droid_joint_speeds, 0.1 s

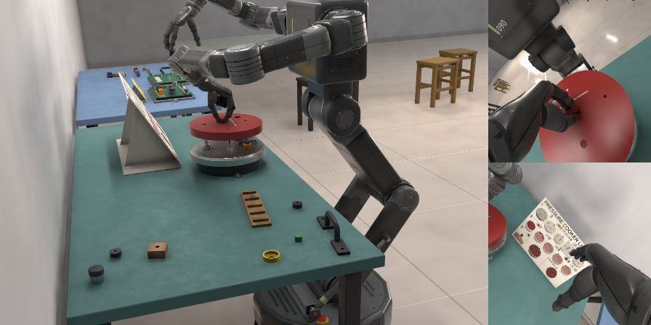R joints 72 83 -46 119 90 -79 16, 394 -347 358, 0 0 -100, 94 34 0, 96, tips 15 -12 123, 21 106 124, 4 106 125, -13 107 122, -28 104 102. L joints 81 12 -90 81 117 -100 -107, 347 9 163, -3 2 -100, 100 2 -3, 7, tips 15 -35 124, 24 -56 126, 6 -57 125, -10 -43 56, -22 -42 51. Torso joints 350. Base. Camera 699 1640 609, -23 -91 -34, -96 26 -5

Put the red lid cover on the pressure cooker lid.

[0.00, 0.00, 0.00, 0.00, 0.00, 0.00, 0.00, 0.00, 0.000, 0.000, 0.000, 0.000, 0.000, 0.000, 0.000, 0.000, 0.000, 0.000, 0.000, 0.000, 0.000, 0.000, 0.000, -0.10, -0.03, -0.03, -0.11, -0.06, 0.02, -0.09, 1.00, 0.000, 0.000, 0.000, 0.000, 0.000, 0.000, 0.000, 0.000, 0.000, 0.000, 0.000, 0.000, 0.000, 0.000, 0.000, 0.000, 0.000, 0.000, 0.00]
